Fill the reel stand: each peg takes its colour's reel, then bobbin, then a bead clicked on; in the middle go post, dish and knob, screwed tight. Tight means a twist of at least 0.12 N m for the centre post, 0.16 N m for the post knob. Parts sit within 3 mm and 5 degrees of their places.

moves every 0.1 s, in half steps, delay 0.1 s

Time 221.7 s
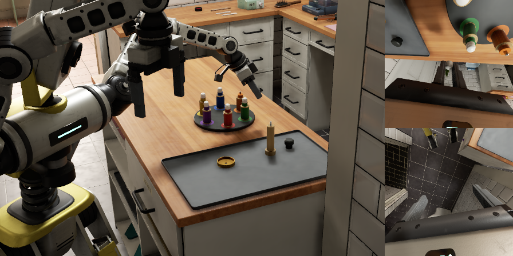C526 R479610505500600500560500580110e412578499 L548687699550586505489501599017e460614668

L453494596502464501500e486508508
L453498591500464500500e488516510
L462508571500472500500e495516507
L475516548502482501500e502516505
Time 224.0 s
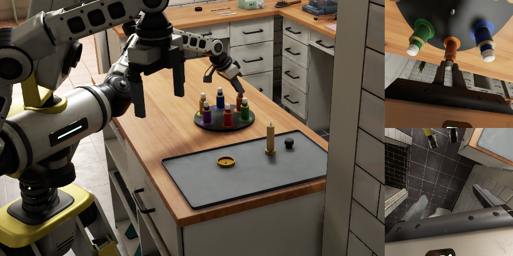C526 R479610505500600500560500580110e412578500 L535693724546587521458500591017e457620671

hold
hold
L500496500497500507500
L500486500490500520500
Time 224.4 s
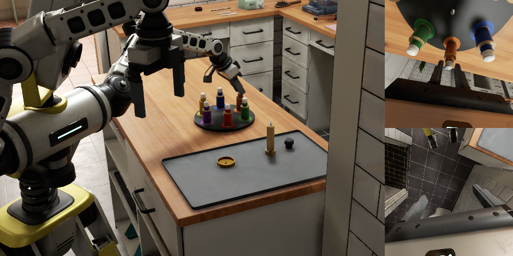C526 R479610505500600500560500580110e412578500 L535693724545587520458500591027e457620671

L498480499487500529500
L498480499486500531500
L498486499489498524500
L498494499
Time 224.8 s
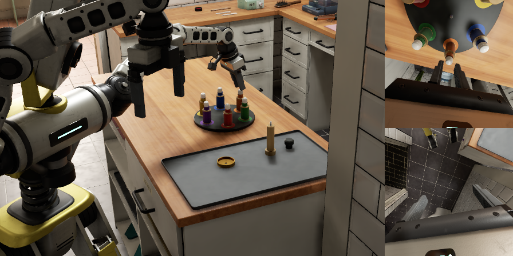C526 R479610505500600500560500580110e412578500 L535689724526596512458500591027e468624669

L498498499499500504500
hold
hold
hold
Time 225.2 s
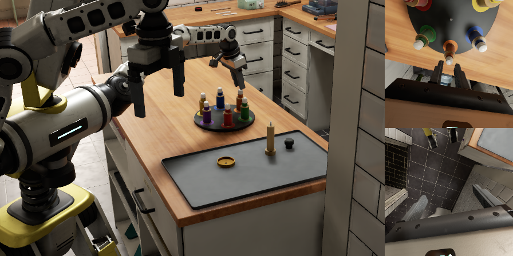C526 R479610505500600500560500580110e412578500 L535689724523597511458500591027e471626668

L500500500500500500473
hold
L500500500
hold
